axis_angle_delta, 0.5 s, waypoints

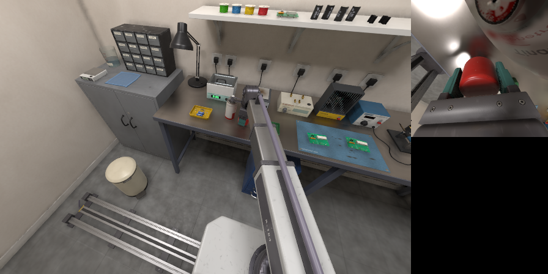R 701 188 56, 0 0 -100, 99 -17 0, 61. Base. Camera 28 195 646, 61 21 -76, 32 -95 0

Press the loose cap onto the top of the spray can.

position: 0.0 0.0 5.8; gripper: 5.8
